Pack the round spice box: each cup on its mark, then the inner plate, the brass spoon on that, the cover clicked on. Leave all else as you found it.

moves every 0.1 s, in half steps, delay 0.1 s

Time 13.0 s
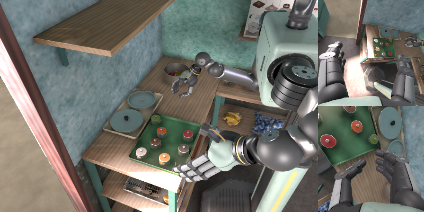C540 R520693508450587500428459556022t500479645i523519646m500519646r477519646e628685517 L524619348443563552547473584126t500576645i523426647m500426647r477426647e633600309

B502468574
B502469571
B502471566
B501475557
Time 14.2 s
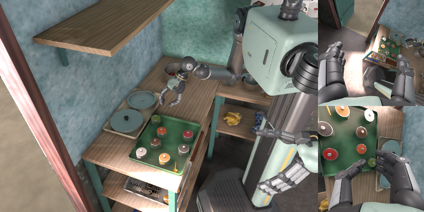C540 R505693488453587483413459527022t500479645i523519646m500519646r477519646e600685536 L564619340428563529515473595126t500576645i523426647m500426647r477426647e684600345

hold
R488506488500502496500
R473514468503504492500
R456522450505506487500
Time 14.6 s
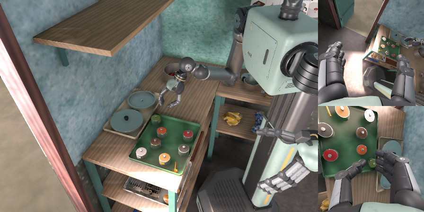C540 R503694487455588484412460528022t500479645i523519646m500519646r477519646e598685536 L564619341428563529515473595126t500576645i523426647m500426647r477426647e684600345

R444528437505506482500
R435532426507506482500
R433534422506508480500
R433538422506508480500
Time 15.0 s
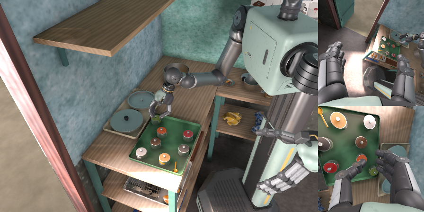C540 R490701472466594491409470530022t500479645i523519646m500519646r477519646e578683528 L564619341428563529515473595126t500576645i523426647m500426647r477426647e684600345

R433542422506506480500
R438548429506506480500
R440556434506506480500
R449566444506504480500
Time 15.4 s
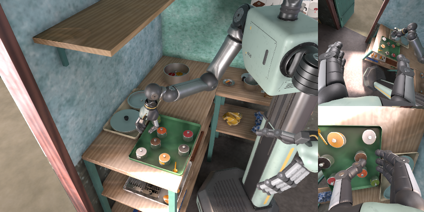C540 R476711455482598497407484534022t500479645i523519646m500519646r477519646e561675507 L564619341428563529515473595126t500576645i523426647m500426647r477426647e684600345

R462568458505504482500
R481558476503502488500
R494542492501502493500
R500524500
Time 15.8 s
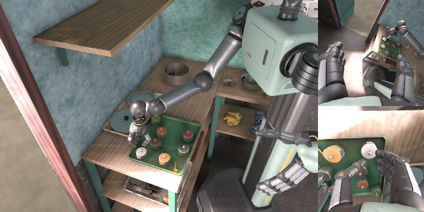C540 R469725447495600502407495535022t500479645i523519646m500519646r477519646e550663490 L564619340428563529515473595126t500576645i523426647m500426647r477426647e684600345

hold
hold
hold
R502500504
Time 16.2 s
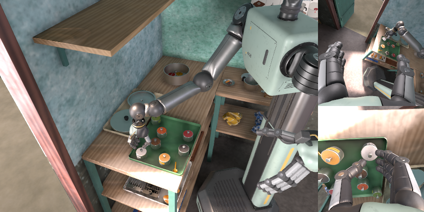C540 R469726447495600502407495536022t500479645i523519646m500519646r477519646e550662489 L564619341428563529515473595126t500576645i523426647m500426647r477426647e684600345

hold
hold
R503502501
R502506499
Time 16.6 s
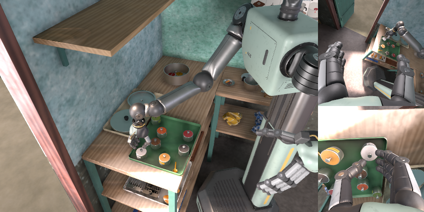C540 R469726447495600502407495536022t500479645i523519646m500519646r477519646e550662489 L564619341428563529515473595126t500576645i523426647m500426647r477426647e684600345

R501506497
R501508497
R502508499
R501508502
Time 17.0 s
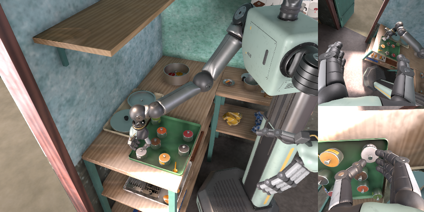C540 R469729446495600502407495536022t500479645i523519646m500519646r477519646e550662488 L564619341428563529515473595126t500576645i523426647m500426647r477426647e684600345

R501508502
R503510501
R503508501
R501508502
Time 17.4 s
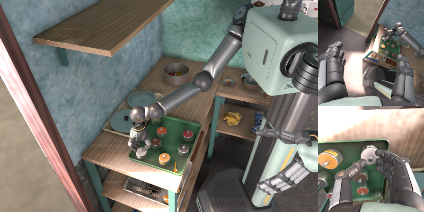C540 R469731446495600502407495536022t500479645i523519646m500519646r477519646e550661488 L564619341428563529515473595126t500576645i523426647m500426647r477426647e684600345

R501508502
R502508504
R503508503
R503510503e497498503
